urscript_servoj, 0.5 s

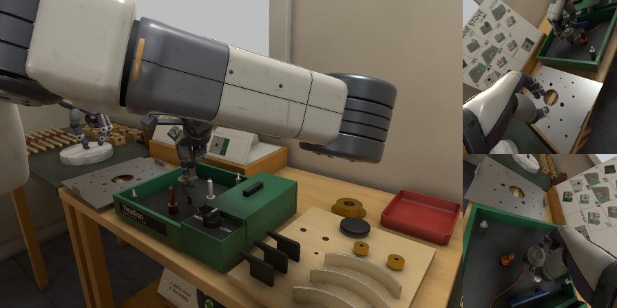R joints 63 50 -81 117 54 -52 26, 491 -108 867, 0 0 -100, 70 71 0, 27, tips 16 17 124, 16 73 125, 7 45 63, -10 43 56, -22 41 51. L joints 95 64 -108 119 81 -40 6, 485 185 932, 0 0 -100, -63 78 0, 24, tips 15 -27 124, 24 -66 125, 7 -67 125, -10 -40 66, -21 -39 59. Torso joints 691. Base. Camera -119 -509 1186, 85 40 -34, 41 -91 -3
servoj([1.0997, 0.8793, -1.4197, 2.0340, 0.9406, -0.9137, 0.4495]) # right
rq_move(183) # right
set_thumb([0.016, 0.017, 0.124]) # right
set_index([0.016, 0.073, 0.125]) # right
set_middle([0.007, 0.045, 0.063]) # right
set_ring([-0.010, 0.043, 0.056]) # right
set_little([-0.022, 0.041, 0.051]) # right
servoj([1.6516, 1.1139, -1.8791, 2.0747, 1.4220, -0.6992, 0.1075]) # left
rq_move(191) # left
set_thumb([0.015, -0.027, 0.124]) # left
set_index([0.024, -0.066, 0.125]) # left
set_middle([0.007, -0.067, 0.125]) # left
set_ring([-0.010, -0.040, 0.066]) # left
set_little([-0.021, -0.039, 0.059]) # left
set_torso([0.691])
set_base([0.000, 0.000, 0.0000])

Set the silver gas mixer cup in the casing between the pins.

servoj([1.0747, 0.8756, -1.4278, 2.0154, 0.9164, -0.8898, 0.4453]) # right
rq_move(223) # right
set_thumb([0.018, 0.038, 0.119]) # right
set_index([0.018, 0.053, 0.120]) # right
set_ring([-0.011, 0.043, 0.056]) # right
set_little([-0.021, 0.041, 0.051]) # right
set_thumb([0.015, -0.027, 0.125]) # left
set_index([0.024, -0.066, 0.126]) # left
set_base([0.000, 0.000, 0.0002])
